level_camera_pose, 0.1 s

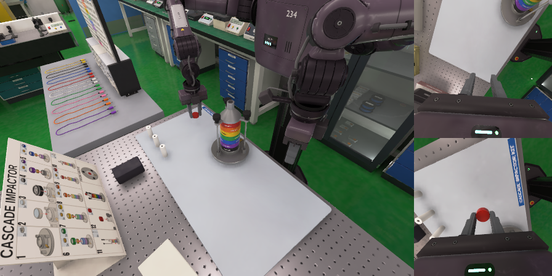R -91 537 708, -1 100 -1, 94 1 34, 30. L 186 388 329, 0 100 0, 52 0 85, 35. Base. Camera 652, -5 70 71, 100 7 0
R477634427499600499594501534030 L546597332500600500552500585035 B500500500

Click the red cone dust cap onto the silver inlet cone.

R480622425500600499592500539000
